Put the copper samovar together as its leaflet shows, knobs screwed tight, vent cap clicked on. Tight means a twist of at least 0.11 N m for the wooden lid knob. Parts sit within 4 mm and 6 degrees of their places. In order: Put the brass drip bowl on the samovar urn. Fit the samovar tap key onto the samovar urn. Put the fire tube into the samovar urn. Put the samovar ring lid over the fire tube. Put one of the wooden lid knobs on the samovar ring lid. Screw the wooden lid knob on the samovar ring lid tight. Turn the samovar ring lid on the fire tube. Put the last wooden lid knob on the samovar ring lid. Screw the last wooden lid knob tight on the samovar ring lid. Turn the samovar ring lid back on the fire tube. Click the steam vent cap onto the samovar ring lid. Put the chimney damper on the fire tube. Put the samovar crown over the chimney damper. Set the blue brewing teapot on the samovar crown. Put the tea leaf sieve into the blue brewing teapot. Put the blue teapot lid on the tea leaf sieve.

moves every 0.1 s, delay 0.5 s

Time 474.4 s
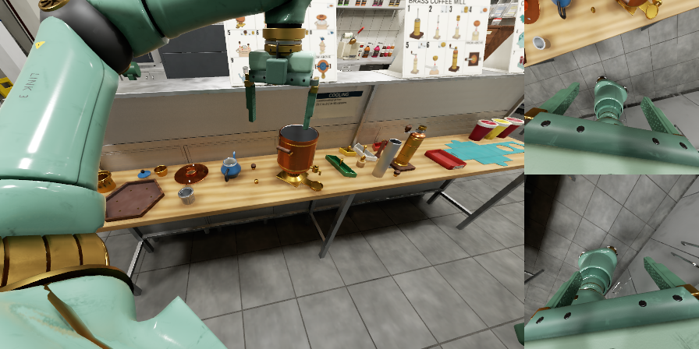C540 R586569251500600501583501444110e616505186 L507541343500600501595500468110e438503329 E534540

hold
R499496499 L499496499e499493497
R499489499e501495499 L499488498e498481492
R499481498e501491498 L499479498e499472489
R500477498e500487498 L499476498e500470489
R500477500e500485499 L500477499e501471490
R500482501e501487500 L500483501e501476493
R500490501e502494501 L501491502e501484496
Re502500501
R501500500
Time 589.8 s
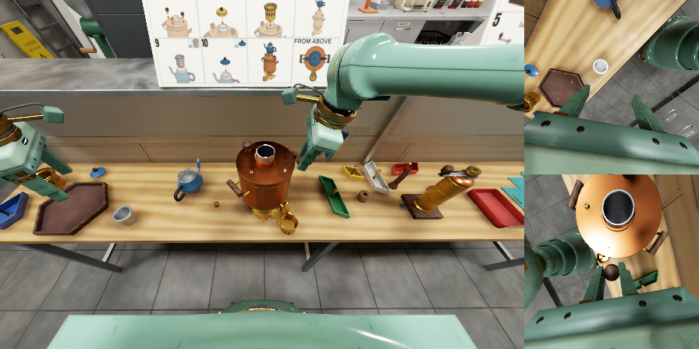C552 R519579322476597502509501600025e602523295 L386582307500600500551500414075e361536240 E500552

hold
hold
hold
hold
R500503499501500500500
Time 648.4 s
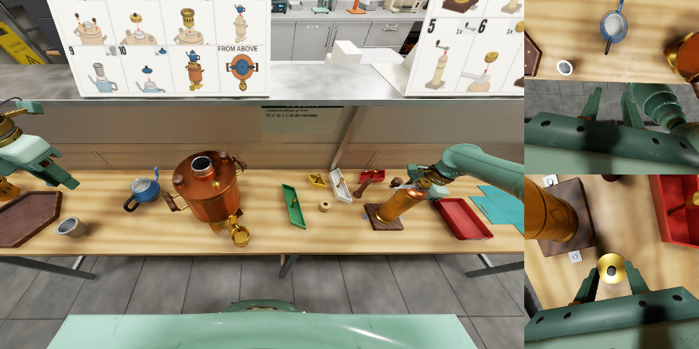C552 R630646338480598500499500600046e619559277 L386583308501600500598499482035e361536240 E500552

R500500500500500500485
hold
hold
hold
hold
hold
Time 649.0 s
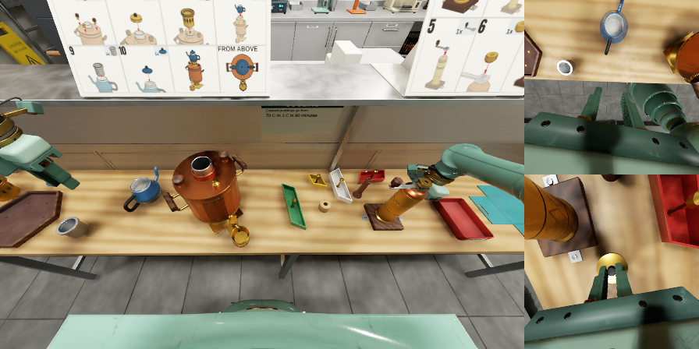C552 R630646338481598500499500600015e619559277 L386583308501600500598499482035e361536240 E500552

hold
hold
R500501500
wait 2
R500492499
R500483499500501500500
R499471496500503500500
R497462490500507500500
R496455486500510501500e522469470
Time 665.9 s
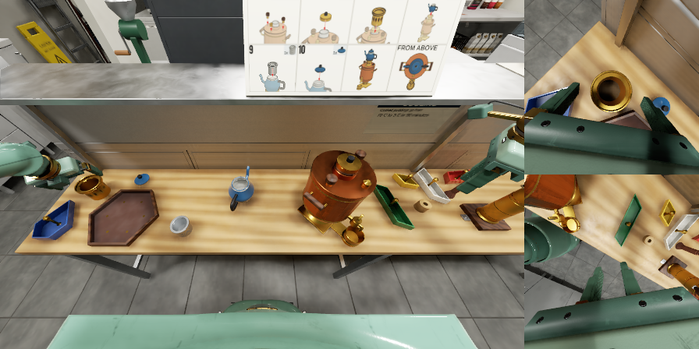C552 R613582309500600500570500572032e637536242 L336628343478590538586500551110e367545263 E500552

L500501501
hold
L500500499
L500500499500500500460
L500500499500500500460
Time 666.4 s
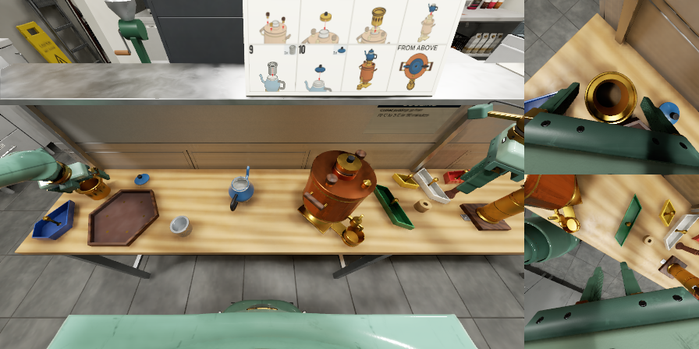C552 R613582309500600500570500572032e637536241 L335636345478590537586500551110e370549267 E500552

L500499500500500500460
L500499500500500500490
L500499500500500500490
L500499500500500500490
hold
hold
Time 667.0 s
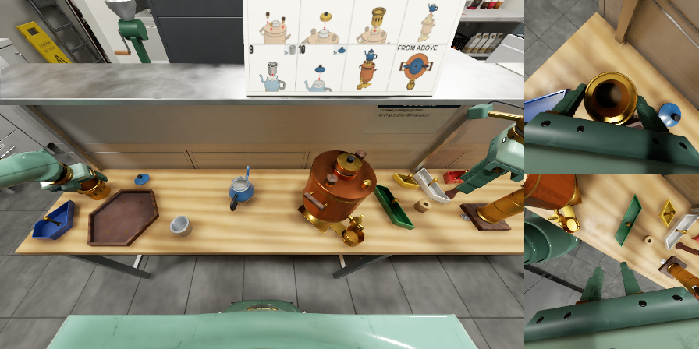C552 R613582309500600500570500572032e637536241 L335636345478590538586500551085e370550267 E500552

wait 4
L499499500
hold
hold
hold
L500491499
L500481499
L500471500
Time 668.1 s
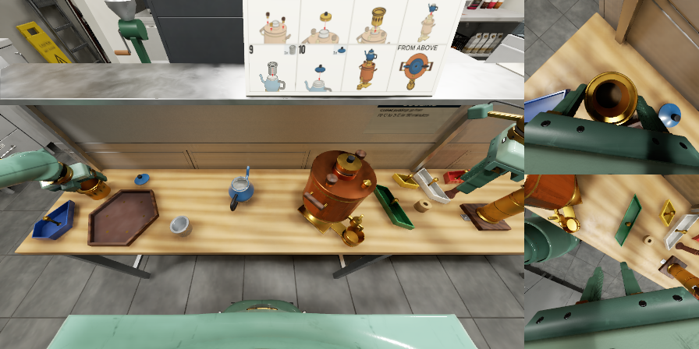C552 R613582309500600500570500572032e637536241 L335636346478590537586500551086e371550267 E500552

L500466500
L500470500e494486492
L500478500e497488493
L500488500
hold
hold
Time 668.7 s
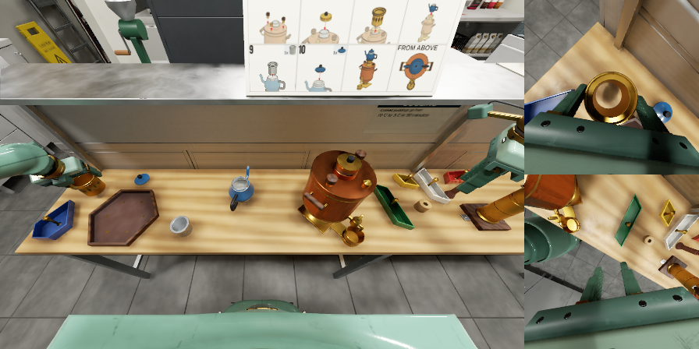C552 R613582309500600500570500572032e637536241 L335625346478590538586500551086e368545263 E500552

hold
hold
B500497500
B500486500
B500476499
B500473499
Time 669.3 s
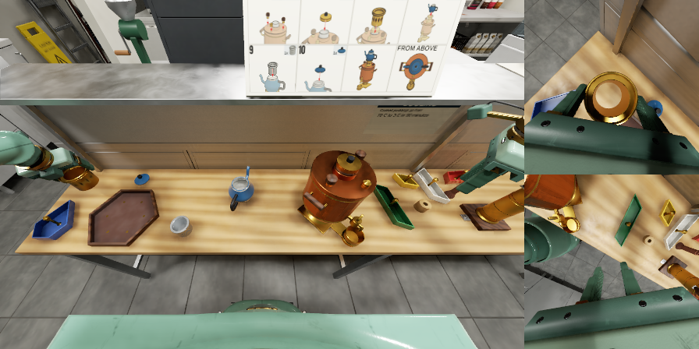C552 R613582309500600499570500572032e637536241 L335620346478590537586500551086e367542262 E500552

B500480499
hold
hold
hold
hold
hold
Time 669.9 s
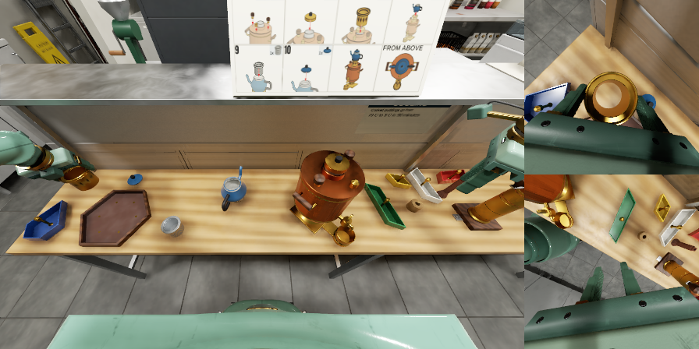C552 R613582309500600500570500572032e636536241 L334620346477590537586500551086e366542262 E500552

hold
L499500499
hold
hold
L508496498500502500500
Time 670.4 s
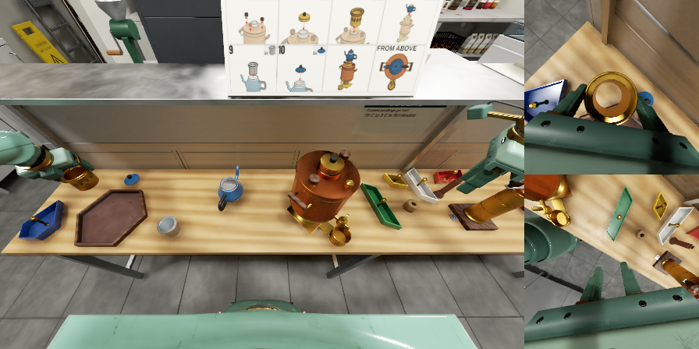C552 R613582309500600500570500572032e637536241 L334620346478590537586500551086e367542262 E500552

L517493497500504500500
L530488495500506500500
L540484494500508500500
L547482494500510499500
L550481494500511499500
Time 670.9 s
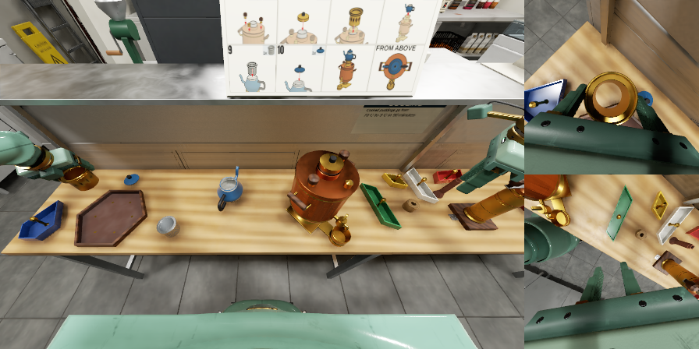C552 R613582309500600500570500572032e637536241 L335620346478590537586500551086e367542262 E500552

L551481493500512499500
L552481493500512500500
L552482493499511500500
L553481495499511499500
L553482495500512499500e501493505
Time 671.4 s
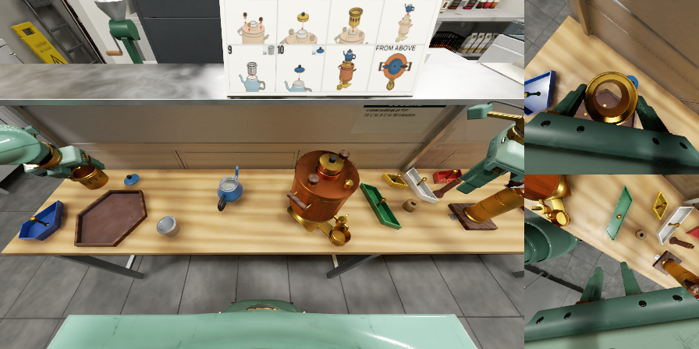C552 R613582309500600500570500572032e637536242 L354613343483590541592500538086e363539252 E500552

L552482494500512499500e502491507
L553481494500512499500
L552482494499511500500
L552482495500511500500
L553482495500512499500
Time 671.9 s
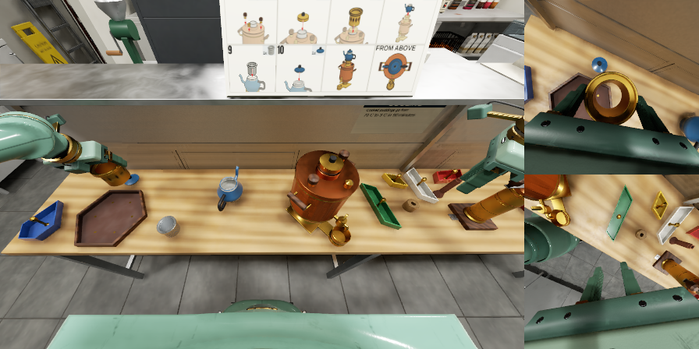C552 R613582309500600499570500572032e637536242 L379603340491590543598501520086e363537250 E500552

L552482494500512499500
L552482494499512500500
L552481494500512500500e516483528
L552481494500511499500e518481526
L552481494500511499500
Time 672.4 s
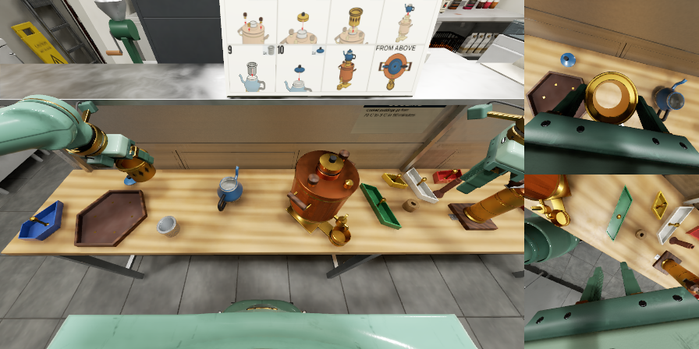C552 R613582309500600500570500572032e637536241 L407594338500590544600501499086e365533256 E500552

L551482494500512500500
L551482494500512500500
L552481494500511499500
L552481494500511499500
L551481494500512499500
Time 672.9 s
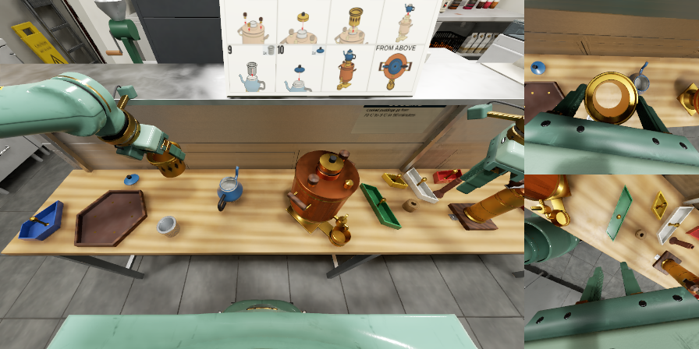C552 R613582309500600500570500572032e637536241 L435584335510590543597500477086e372526270 E500552

L552481493500512499500
L551481493500511499500
L550482494501511500500
L551481494501511500500
L552481493500512499500
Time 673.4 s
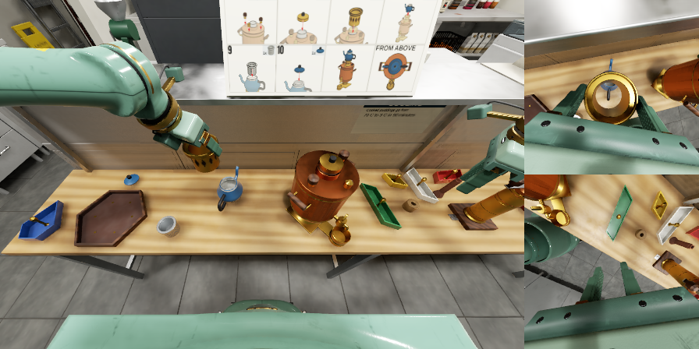C552 R613582309500600500570500572032e637536242 L463575332518590539590500457086e386517285 E500552

L551482493500512499500
L551483494500511499500
L552484495501511499500
L553487495501512499500
L552491495500511499500
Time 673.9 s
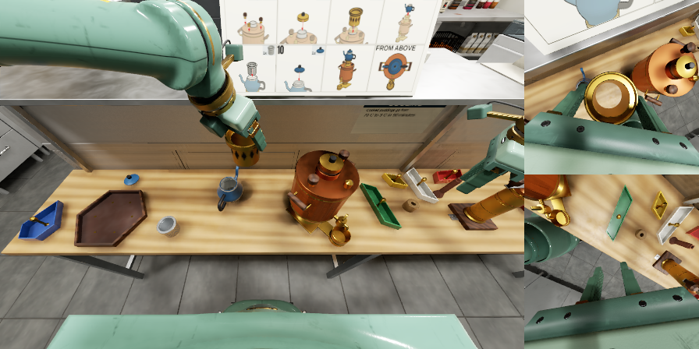C552 R613582309500600500570500572032e637536242 L491565329526590535579501439086e407509296 E500552

L549493496500510499500
L545495497501510499500
L533497498501508499500
L521498498501505499500
L509498500
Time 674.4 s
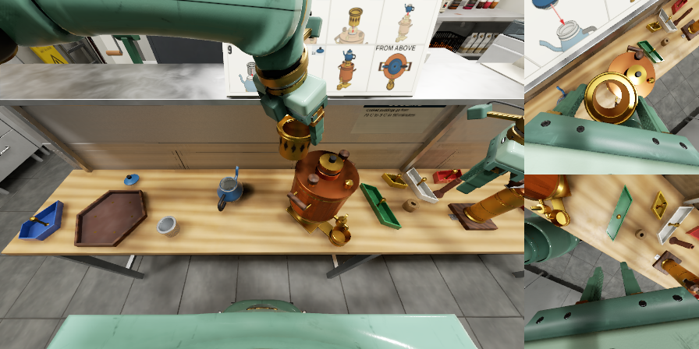C552 R613582309500600500570500572032e637536242 L520557326533590528564500423086e430507301 E500552

hold
L500499500
hold
hold
L499499500
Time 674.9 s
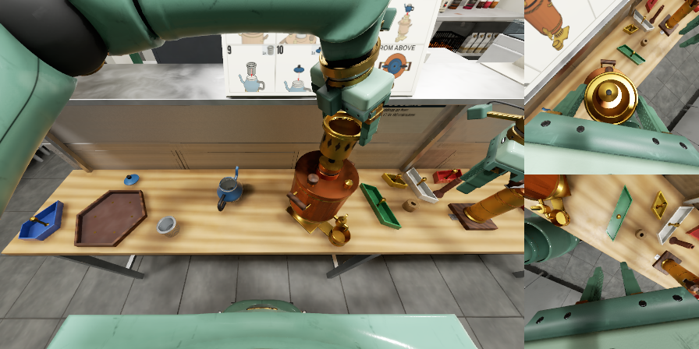C552 R613582309500600500570500572032e637536241 L541555324538590522551500414086e449510302 E500552

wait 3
L500503500
L500508500
L500510500
L499510500e500502501
L499510500
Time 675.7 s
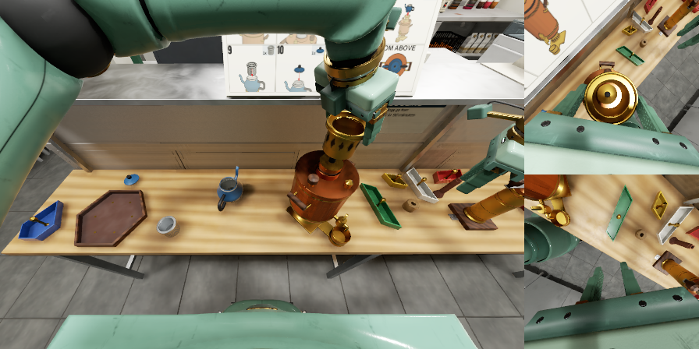C552 R613582309500600500570500572032e637536241 L542555325538590522551500414086e449510302 E500552

L500510500
L500511500
L500512500
L499512500
L499512499
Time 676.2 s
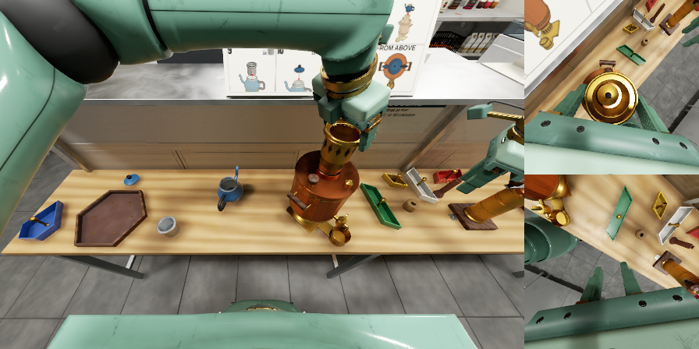C552 R613582309500600500570500572032e637536241 L542560325538590523551500414086e449512303 E500552

L499512499
L500512499
L500512499
L500512499
L499511500
